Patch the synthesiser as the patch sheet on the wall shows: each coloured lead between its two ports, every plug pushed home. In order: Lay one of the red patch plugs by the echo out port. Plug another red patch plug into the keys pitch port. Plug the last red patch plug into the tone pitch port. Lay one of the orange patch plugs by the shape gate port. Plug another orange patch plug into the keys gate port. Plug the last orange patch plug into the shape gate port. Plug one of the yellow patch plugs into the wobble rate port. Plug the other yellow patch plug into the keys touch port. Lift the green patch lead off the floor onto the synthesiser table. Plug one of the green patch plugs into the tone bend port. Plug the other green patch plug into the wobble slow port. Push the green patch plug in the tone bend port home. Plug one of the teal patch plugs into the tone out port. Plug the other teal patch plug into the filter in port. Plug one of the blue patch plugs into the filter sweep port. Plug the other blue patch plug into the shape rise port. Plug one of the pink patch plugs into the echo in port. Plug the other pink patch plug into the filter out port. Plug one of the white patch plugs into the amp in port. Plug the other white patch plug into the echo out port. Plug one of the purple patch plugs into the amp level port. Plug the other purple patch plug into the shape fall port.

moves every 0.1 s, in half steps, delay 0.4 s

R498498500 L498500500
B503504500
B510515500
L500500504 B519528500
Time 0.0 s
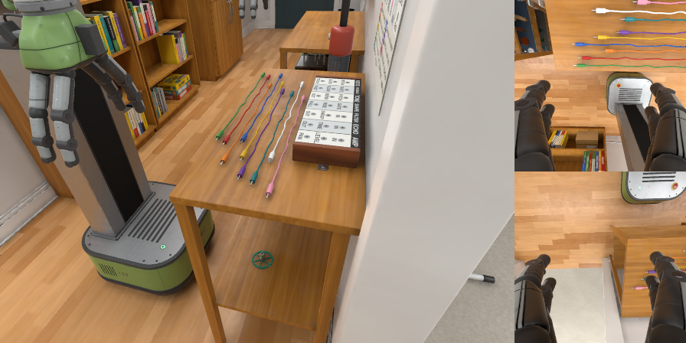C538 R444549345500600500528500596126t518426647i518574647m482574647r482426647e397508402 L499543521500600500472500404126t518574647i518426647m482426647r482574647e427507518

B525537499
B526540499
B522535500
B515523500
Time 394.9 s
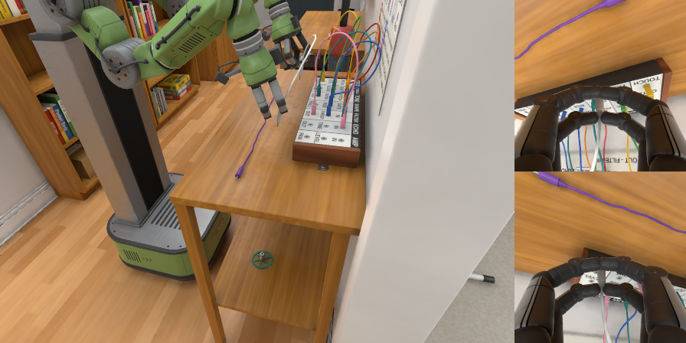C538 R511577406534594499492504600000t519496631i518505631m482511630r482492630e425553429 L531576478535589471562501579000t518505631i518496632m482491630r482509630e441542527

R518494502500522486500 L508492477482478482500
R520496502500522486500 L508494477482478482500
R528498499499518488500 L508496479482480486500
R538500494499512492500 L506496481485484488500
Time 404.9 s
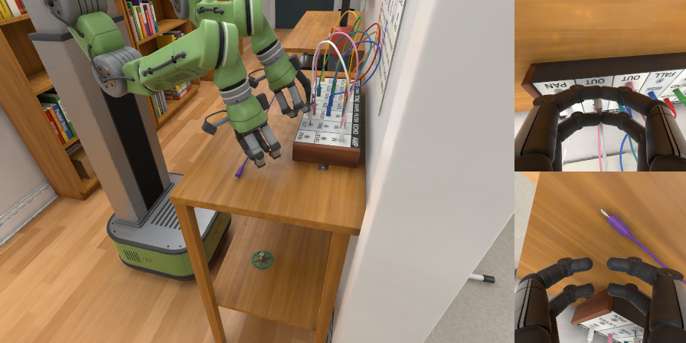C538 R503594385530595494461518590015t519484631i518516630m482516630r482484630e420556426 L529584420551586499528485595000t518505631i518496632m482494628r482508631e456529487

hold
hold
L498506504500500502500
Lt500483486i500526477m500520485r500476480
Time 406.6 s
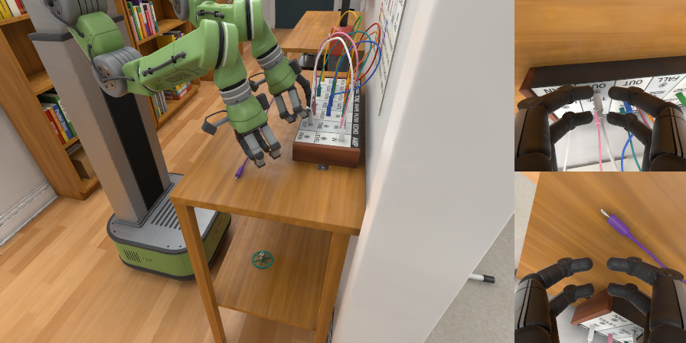C538 R503594385530595494461518590015t519484631i518516630m482516630r482484630e420556426 L529586420551586499528485595016t518516631i518484631m482484631r482516630e456529487

L502500500482500500500
hold
hold
hold
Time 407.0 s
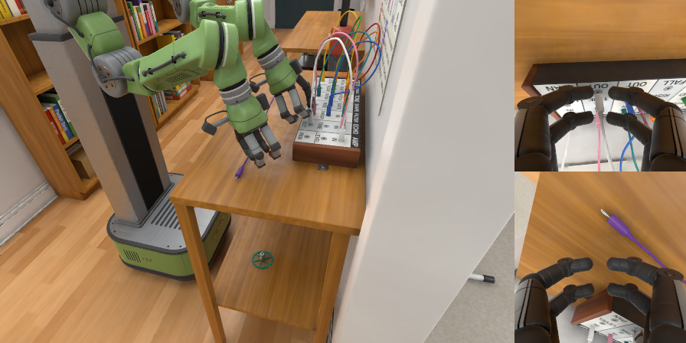C538 R503594385530595494461518590015t519484631i518516630m482516630r482484630e420556426 L530586420550586492528493596016t518516631i518484631m482484631r482516630e455531490

L500500500
hold
L500498502500500498500
L500498502
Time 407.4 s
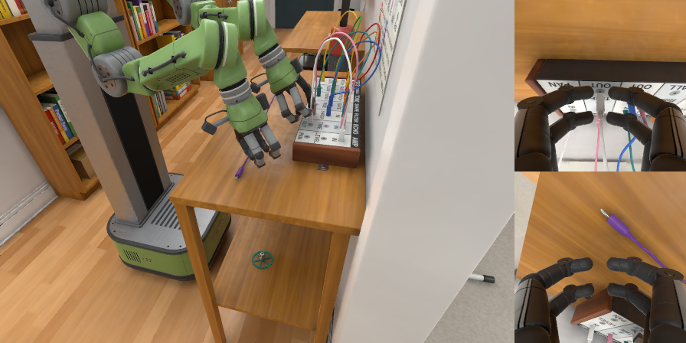C538 R503594385530595494461518590015t519484631i518516630m482516630r482484630e420556426 L530587419550585485528500596016t518516631i518484631m482484631r482516630e455533493

hold
hold
hold
Lt500495500i500505500m500505500r500495500
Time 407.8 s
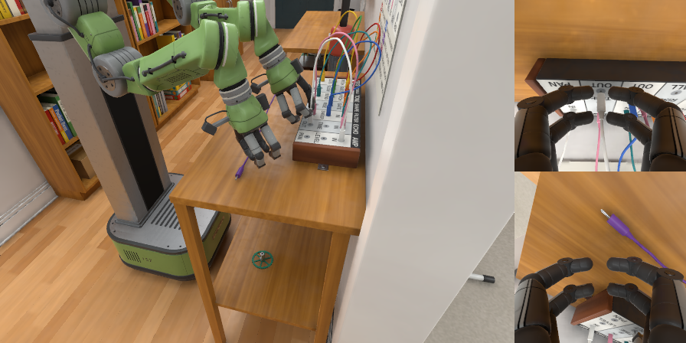C538 R503594385530595494461518590015t519484631i518516630m482516630r482484630e420556426 L530587419551585485528500596016t518516631i518484631m482484631r482516630e455533492

L498498502
Lt500495500i500505500m500505500r500495500
Lt500496500i500505500m500505500r500495500
Lt500497500i500505500m500505500r500495500
Lt500496500i500505500m500501500r500500499
Lt500496500i500505500m500500499r500501500
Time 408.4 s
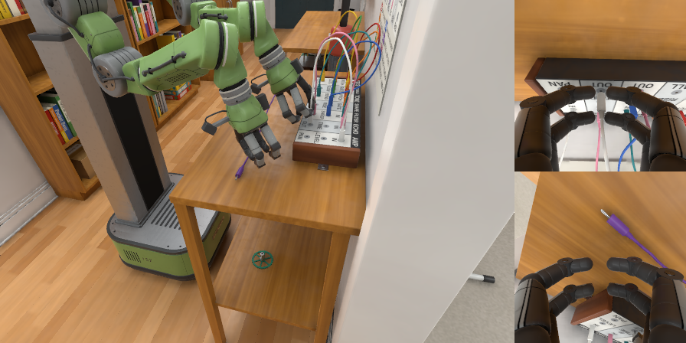C538 R503594385530595494461518590015t519484631i518516630m482516630r482484630e420556426 L530587419551585485528500596009t518513631i518487631m482487631r482513631e455533492

Lt500496500i500505500
Lt500495499i500506499
Lt500495499
Lt500494499
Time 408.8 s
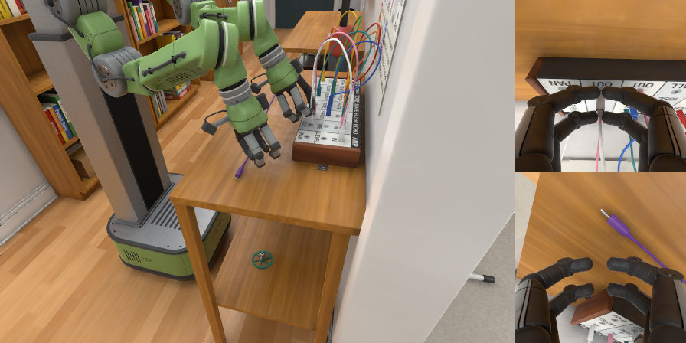C538 R503594385530595494461518590015t519484631i518516630m482516630r482484630e420556426 L530586419551585485528500596000t518509631i518493631m482490632r482510631e455533492

Lt500498498i500504497m500502499r500499499
Lt500497496i500506495m500504498r500497498
Lt500498496
Lt500494495i500511493m500508496r500492496
Lt500486490i500521485m500518488r500481488
Lt500480485i500529476m500526480r500473480
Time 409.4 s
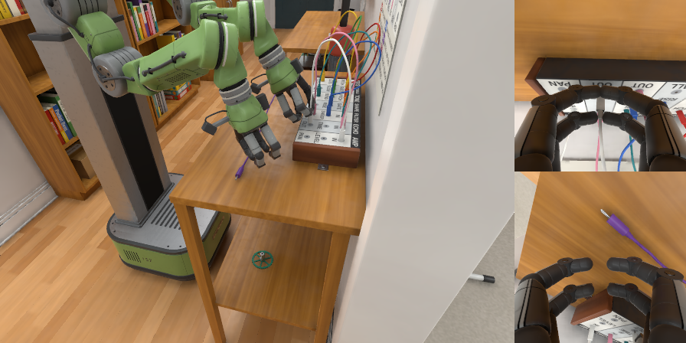C538 R503594385530595494461518590015t519484631i518516630m482516630r482484630e420556426 L530587419551585485528500596000t518506633i518494633m482490631r482511630e455533492

Lt500480484i500529474m500527478r500473478
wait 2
L498508502
L498518502
L498526502r500473479
L498532504
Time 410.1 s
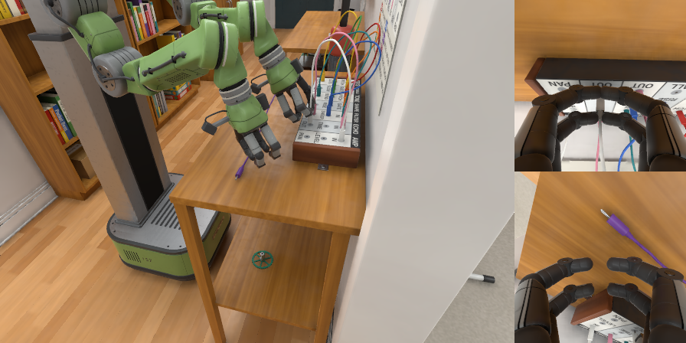C538 R503594385530595494461518590015t519484631i518516630m482516630r482484630e420556426 L530587419551585485528500596000t518505631i518495631m482491630r482510630e455533492

L497536506
L495540507
Lr500473481
L493536509m500527480
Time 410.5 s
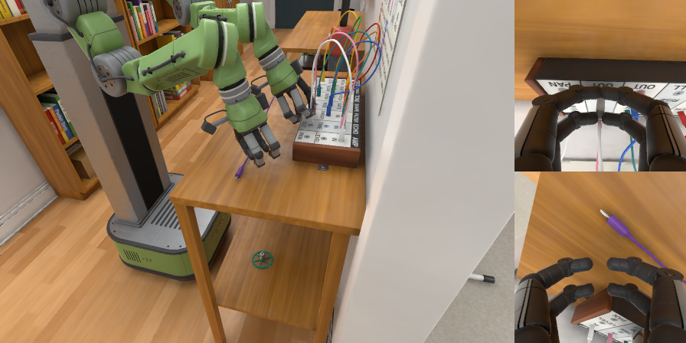C538 R503594385531595494461518590015t519484631i518516630m482516630r482484630e420556426 L531587419552584485528501596000t518505631i518495631m482491630r482510629e455533492

L495528509
L497518508
L497512506
L499508506
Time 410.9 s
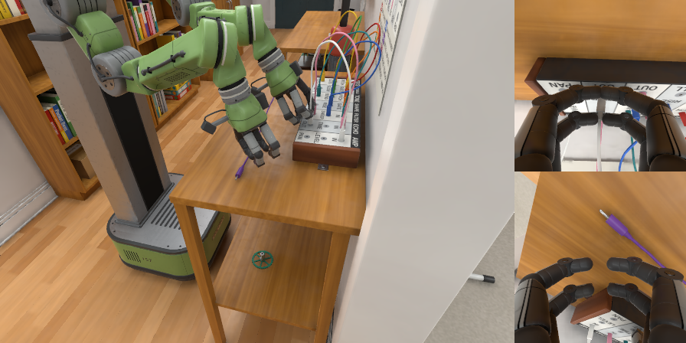C538 R503594385531595494461518590015t519484631i518516630m482516630r482484630e420556426 L531588418553583484527501596000t518505631i518495631m482491629r482511628e455534492

hold
Lm500527479
Lr500473480
hold
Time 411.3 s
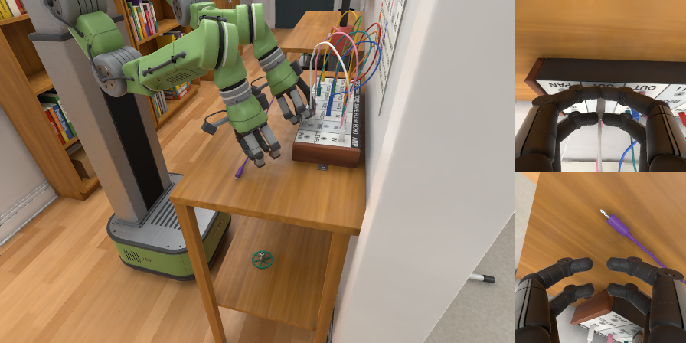C538 R503594385530595494461518590015t519484631i518516630m482516630r482484630e420556426 L531587419552584485528501596000t518505631i518495631m482491629r482510629e455534492

hold
hold
hold
L496518504
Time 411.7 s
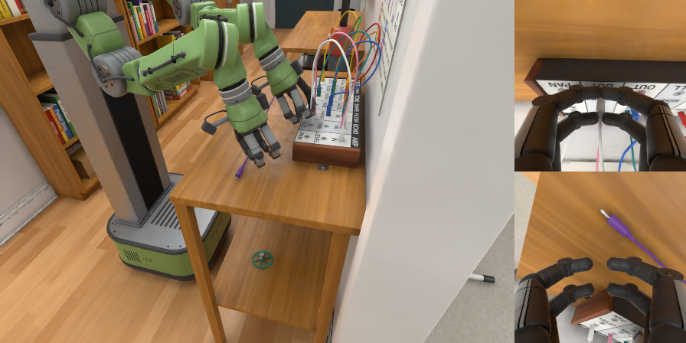C538 R503594385530595494461518590015t519484631i518516630m482516630r482484630e420556426 L531587419552584485528500596000t518505631i518495631m482491630r482510629e455534492

L494526505
L493532507
L491536509
L493536511
L497536510
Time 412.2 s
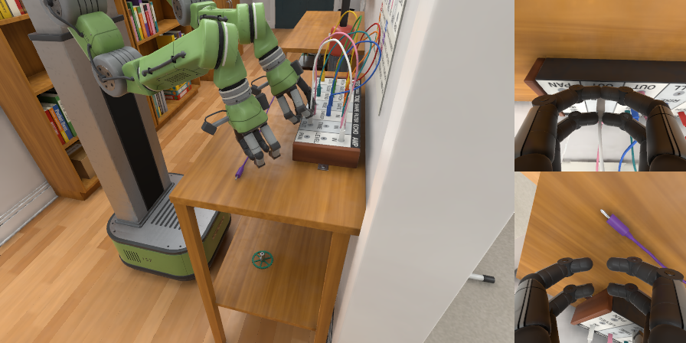C538 R503594385530595494461518590015t519484631i518516630m482516630r482484630e420556426 L531587419552584485528500596000t518505631i518495631m482491630r482510629e455534492

L499536510m500527480
L501536510
R502500500 L503534506
L500528502i500529475
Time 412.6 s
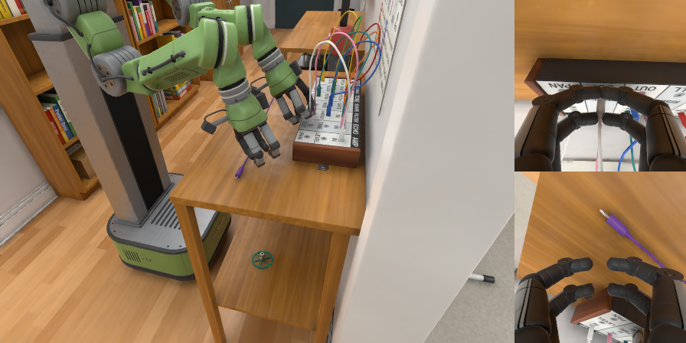C538 R503594385531595494461518590015t519484631i518516630m482516630r482484630e420556426 L530588419553583484527501596000t518505631i518495631m482491629r482510628e454534492

L496528500
L494528499
L490528499
L488528501
